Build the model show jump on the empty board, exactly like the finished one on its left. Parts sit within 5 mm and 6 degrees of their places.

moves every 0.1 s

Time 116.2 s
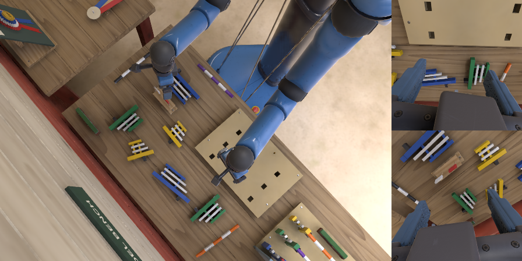C579 R474817356494599490526492404094e519786424 L533829283493600496554500416094e583792347

hold
R497499504500502502500
R492498509499505505500
R483497520499510510500
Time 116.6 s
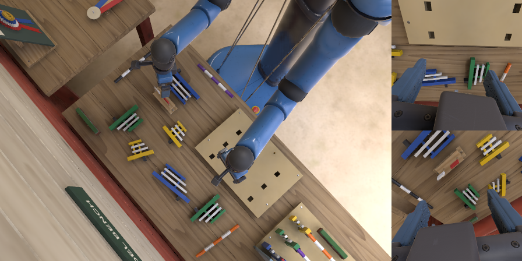C579 R471816359488599490521492403094e520787426 L532830283493600496554500416094e583792347

R473495532500515516500
R466493541500519520500
R463492545501521522500
R462492547503521522500
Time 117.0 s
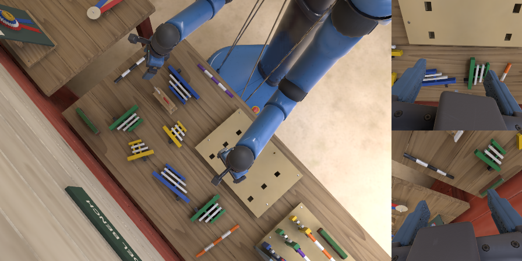C579 R456813377458591498494495400094e525791435 L533829283493600496554500416094e583792346

R462491548505521522500
R462491549506520521500
R463490550508519521500
R466490546508517519500
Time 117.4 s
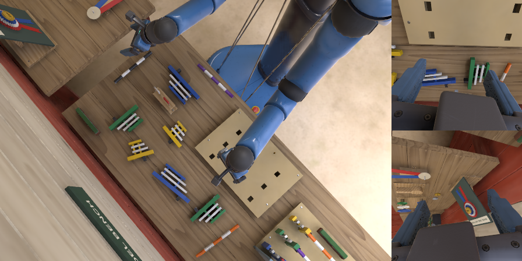C579 R439809398435572521467498406094e528793441 L532830283493600496554500416094e583792346

R471492540508514516500
R479494530507510512500
R487495519505506508500
R493497510503503504500
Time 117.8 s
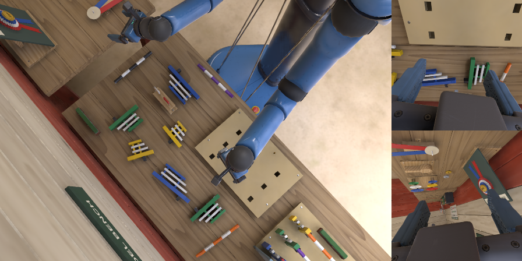C579 R431807409428559536455499411094e527793443 L532829283493600496554500416094e583792347

hold
hold
hold
B500500503
B500499510
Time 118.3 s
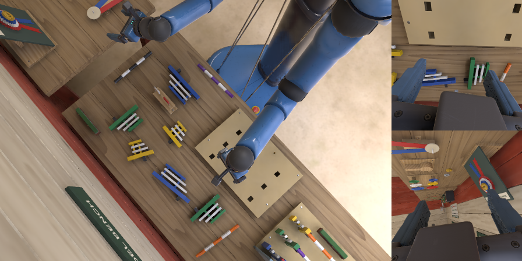C579 R431807409428559536455499411094e527793443 L533830283493600495554500416094e584792346

B499497520
B499496529
B499495539
B499494547
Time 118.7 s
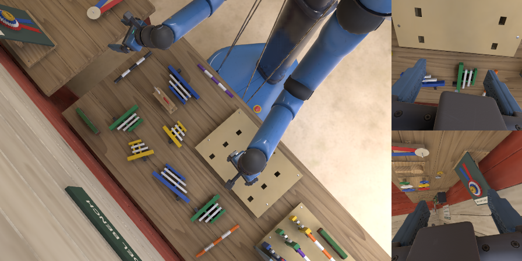C579 R432807398425559530462499407094e525793439 L544829280494600495561500421094e590792348

B499493555
B499492561
B499491567
B499491572
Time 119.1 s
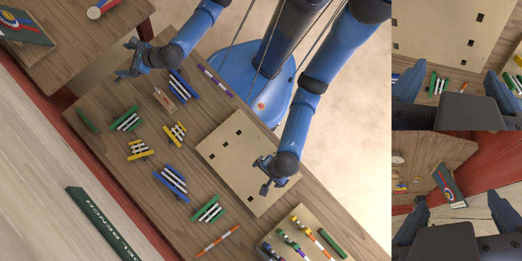C579 R438807372421559516480499402094e522793430 L570830278495600494575500434094e602792353

B498491576
B498490579
B498489580
B499490579
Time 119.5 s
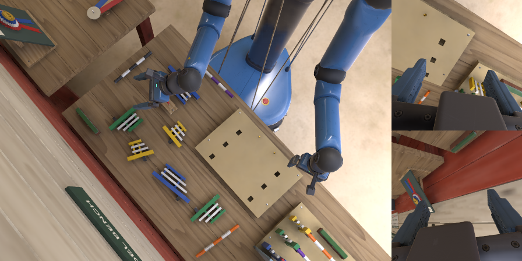C579 R452807342419559496504499400094e520793419 L604830282496600493588500453094e617792362

B499490578
B499490575
B499491571
B499492566
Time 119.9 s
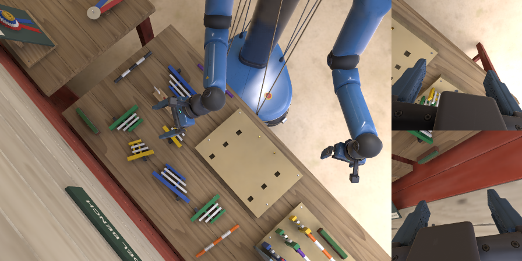C579 R473807317422559478527499404094e521793407 L634830293498600492597500475094e628792374

B499492560
B498493553
B499495545
B499496537
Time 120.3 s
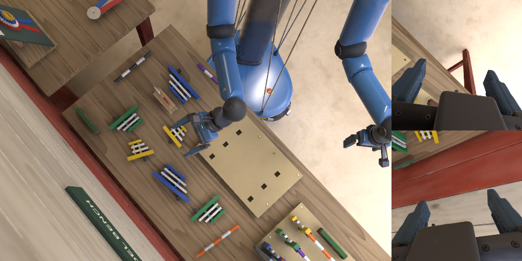C579 R491807302427559465542499409094e524793399 L654830305499600492600500491094e634792384

B499496528
B499497518
B500499508
hold
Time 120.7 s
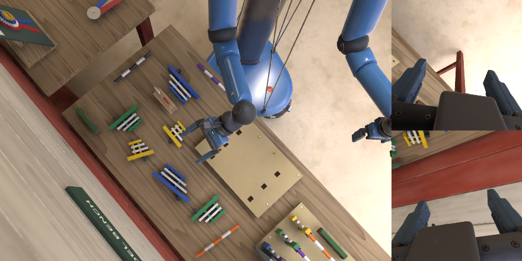C579 R498807297429559461548499412094e525793396 L660830310500600492600500497094e636792388

hold
hold
hold
R500500500 L500500500
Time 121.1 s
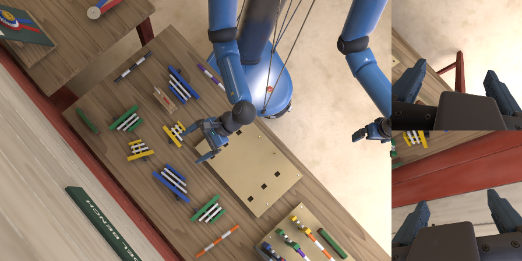C579 R498807297429559461548499412094e525793396 L660830310500600492600500497094e636792388

R500504500e500504500 L500503500e500504500
R500509500e500509500 L500509500e500509500
R500514501e500515500 L500514501e500515500
R500518500e500519500 L500518500e500519500
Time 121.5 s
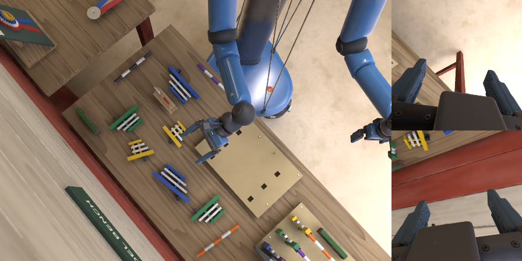C579 R498811298429559461548499412094e525797396 L660833310500600492600500497094e636796388

R500522500e500521500 L500523500e500521501
R500526500e500521501 L500526500e500521501
R500524500e500521501 L500524501e500521501
R500520500e500521500 L500520500e500521500
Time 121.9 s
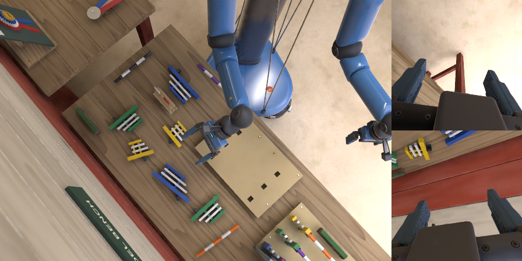C579 R498822297429559461548499412094e525806396 L660844310500600492600500497094e636805389

R500520500e500521500 L500520500e500521500
R500520500e500521500 L500520500e500521500
R500520500e500521500 L500520500e500521500
R500520500e500521500 L500520500e500521500
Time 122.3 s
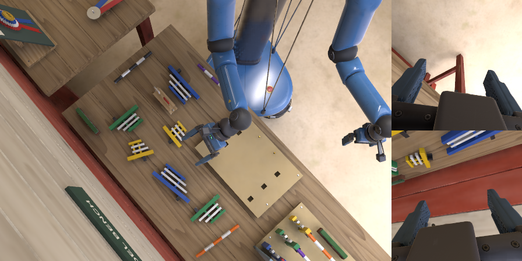C579 R498831297429559461548499412094e525816396 L660853310500600492600500497094e636815389

R500521500e500521500 L500521500e500521500
R500521501e500521500 L500521500e500521500
R500521501e500521500 L500521501e500521500
R500520500e500521500 L500520500e500521500
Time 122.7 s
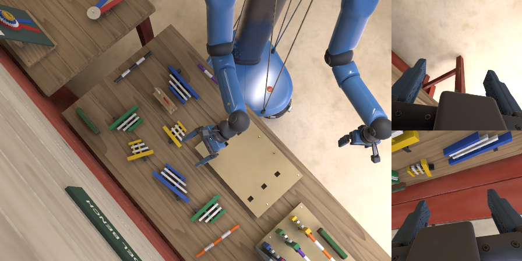C579 R498840298429559461548499412094e525825397 L660863310500600492600500497094e636824389

R500519500e500521500 L500520500e500521500
R500520500e500521500 L500520500e500521500
R500521500e500521500 L500520500e500521500
R500521500e500521500 L500521500e500521500
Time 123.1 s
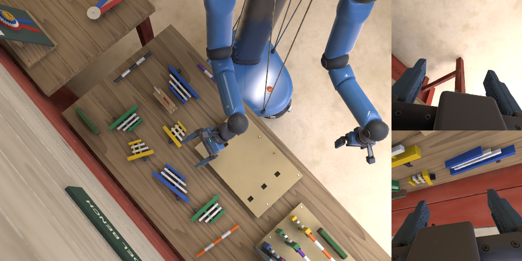C579 R498849297429559461548499412094e525834396 L660872310500600492600500497094e636833389

R500520500e500521500 L500520500e500521500
R500519500e500521500 L500519501e500521500
R500516500e500520499 L500517500e500521500
R500512500e500518499 L500513500e500518499
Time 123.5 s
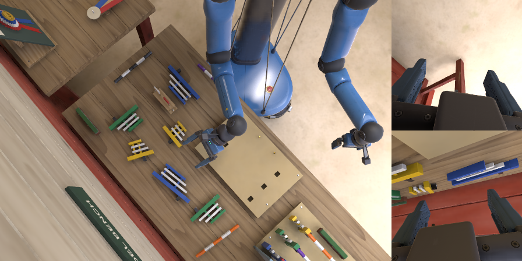C579 R498858297429559461548499412094e525844396 L660881310500600492600500497094e636843388

R500508500e500511499 L500507500e500511499
hold
hold
R500500501
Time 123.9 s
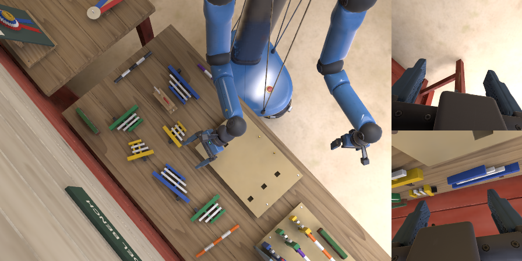C579 R498860297429559461548499412094e525846396 L660882310500600492600500497094e636845388

hold
hold
R491501504500502499460
R480501509501504499460
R463502516502508498460
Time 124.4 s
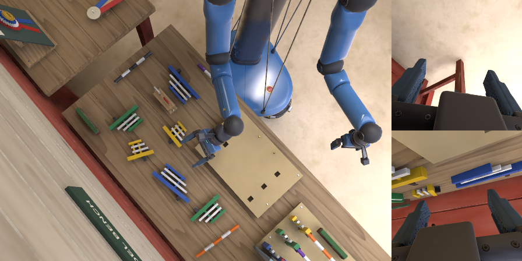C579 R494860299429560463545499411094e524847397 L660883310500600492600500497094e636845388

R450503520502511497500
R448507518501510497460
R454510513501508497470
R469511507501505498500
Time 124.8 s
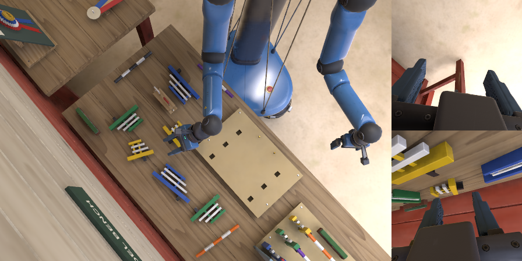C579 R472863306427564475532500405041e519847398 L660882310500600492600500497094e636845388

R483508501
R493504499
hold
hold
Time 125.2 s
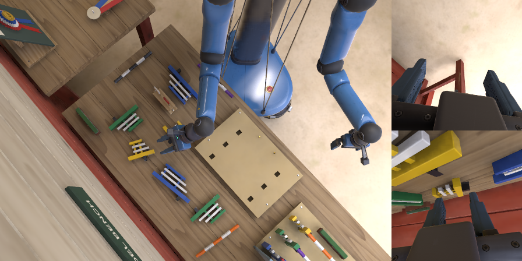C579 R468865306427565477530500405040e518847397 L660883310500600492600500497094e636845388

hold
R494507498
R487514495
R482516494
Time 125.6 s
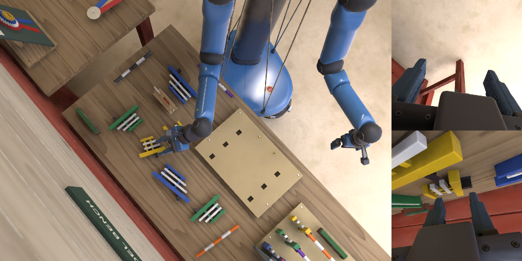C579 R465868305427564477530500405040e518847397 L660883310500600492600500497094e636845388

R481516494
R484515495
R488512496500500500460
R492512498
